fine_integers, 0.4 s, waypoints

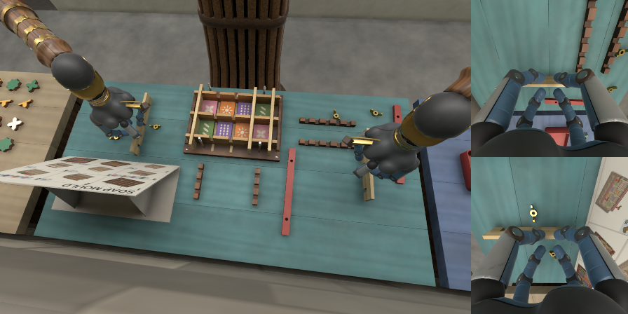R 486 -321 900, 0 0 -100, 71 -70 0, 31, tips 0 -25 179, 26 0 179, 0 25 179, -26 1 178. L 559 431 932, -1 0 -100, -71 -70 1, 32, tips 0 26 179, 26 0 179, -1 -25 179, -26 -1 178. Base. Camera 804 115 1604, -32 -9 -94, -11 99 -6
48620,-32058,90025,-28967,-12114,15,3131,0,-2548,17921,2595,-40,17862,1,2543,17915,-2568,50,17847,55898,43054,93210,28957,-12065,-83,3174,0,2596,17877,2609,7,17892,-50,-2538,17865,-2609,-51,17850,0,0,0

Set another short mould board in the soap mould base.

48644,-32062,90076,-28963,-12084,4,3132,0,-2548,17925,2591,-20,17890,-53,2465,17827,-2578,43,17843,57153,46923,90216,29018,-12078,-63,3273,0,2603,17877,2623,8,17890,-21,-2630,17871,-2692,-59,17889,19,-8,-1
